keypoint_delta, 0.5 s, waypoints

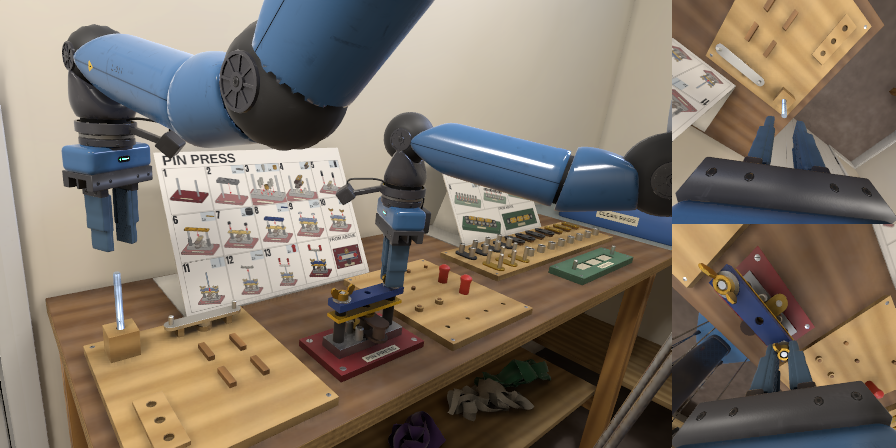R 114 289 671, 0 100 0, -19 0 98, 17. L -279 214 562, 0 100 0, -38 0 -93, 28. Base. Camera 1204, 2 30 96, 100 -7 0

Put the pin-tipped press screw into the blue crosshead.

R500501500503499485498499514 L499566499499500499499500499 B500500500
